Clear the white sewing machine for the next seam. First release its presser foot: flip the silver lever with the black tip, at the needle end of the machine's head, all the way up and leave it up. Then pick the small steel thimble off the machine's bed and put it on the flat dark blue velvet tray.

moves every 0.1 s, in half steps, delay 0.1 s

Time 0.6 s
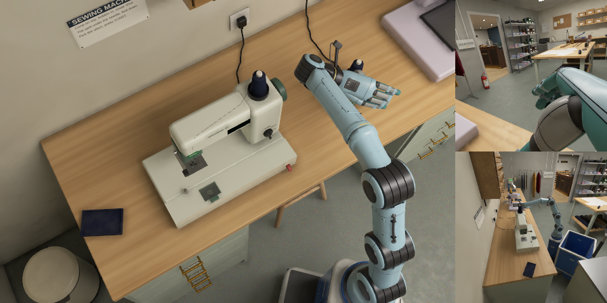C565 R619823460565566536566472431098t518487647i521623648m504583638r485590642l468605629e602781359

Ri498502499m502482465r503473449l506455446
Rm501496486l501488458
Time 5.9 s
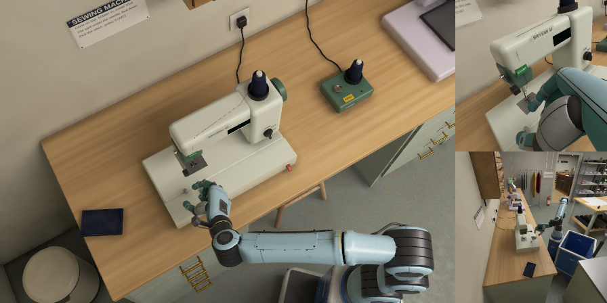C565 R470829367431566531542500591023t518527648i518584649m507552588r488548579l475546571e604772313

R471494536
R484470519
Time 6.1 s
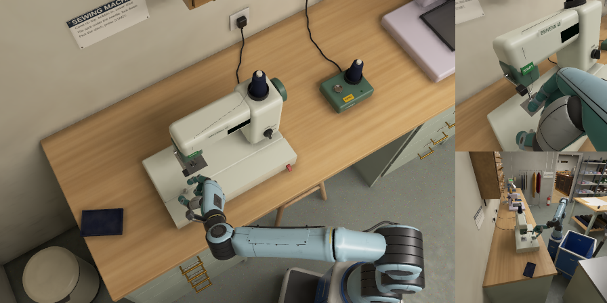C565 R465832373432566531542500591023t518527648i518584649m507552588r488548579l475546571e599773315

R493454507
R498444500
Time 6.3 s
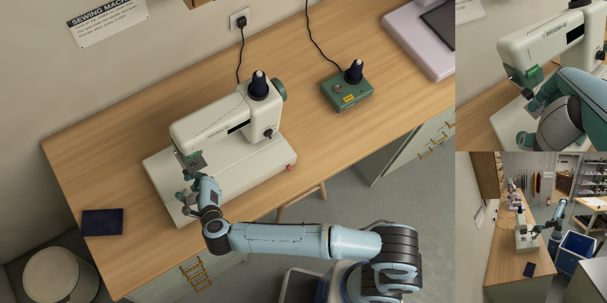C565 R463830375431566531542500591023t518527648i518584649m507552588r488548579l475546571e597773315

R500438500
R498442504
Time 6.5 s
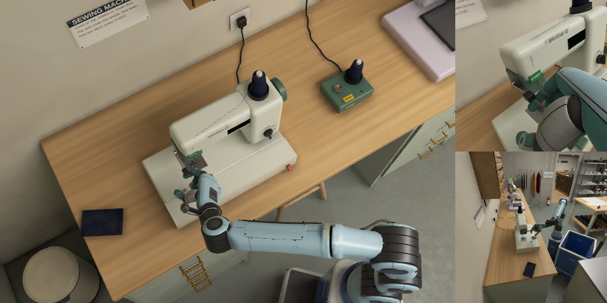C565 R462825375431566531542500591024t518527648i518585649m507552588r488548579l475546571e598773315

R495446510
R493452511
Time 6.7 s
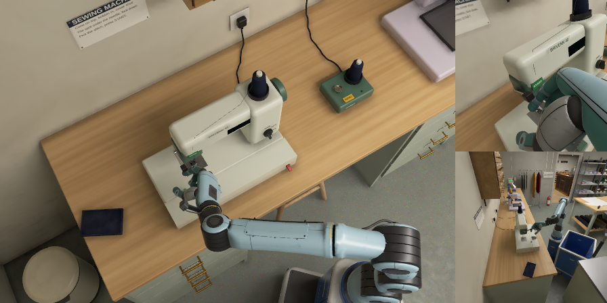C565 R462820376431566531542500591024t518527648i518585649m507552588r488548579l475546571e599772315

R491460513
R491468513
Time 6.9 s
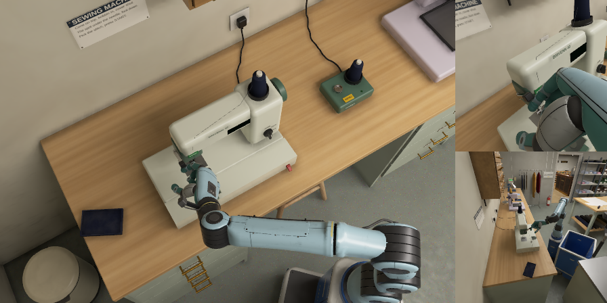C565 R462815377431566531542500591024t518527648i518585649m507552588r488548579l475546571e598772315

R491472513
R493478511
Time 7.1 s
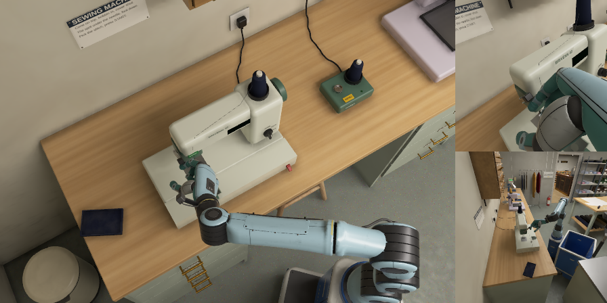C565 R461813378431566531542500591024t518527648i518585649m507552588r488548579l475546571e598772316

hold
hold
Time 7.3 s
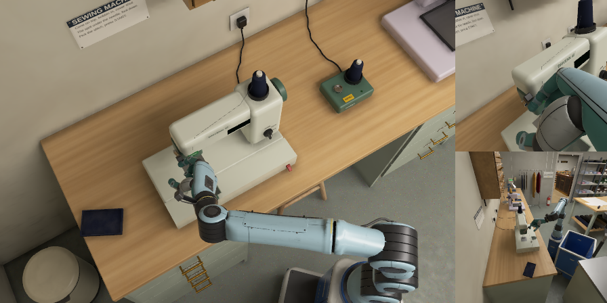C565 R460811379431566531542500591024t518527648i518585649m507552588r488548579l475546571e597773316

hold
R509508487
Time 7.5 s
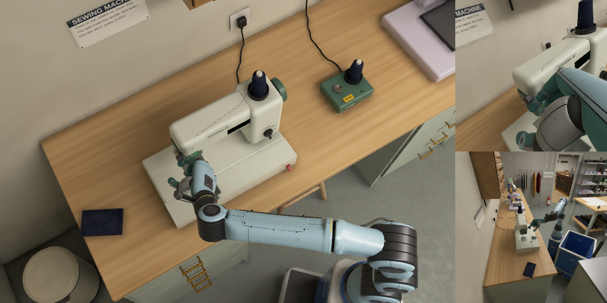C565 R460810379431566532542500591023t518527648i517584649m507552588r488548579l475546571e597773316

R518522474500496498500i501501500
R527546464498492496500
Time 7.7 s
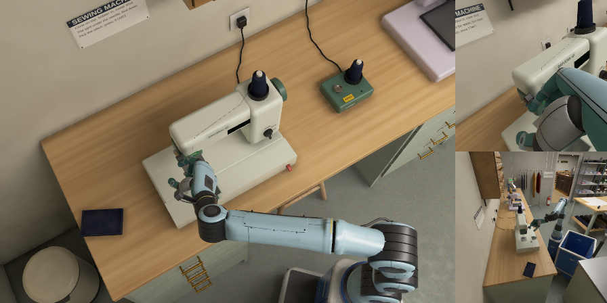C565 R461811378431565532542500591023t518527648i518584649m507552588r488548579l475546571e597773316

R529568468499490494500
R527594484497486490500
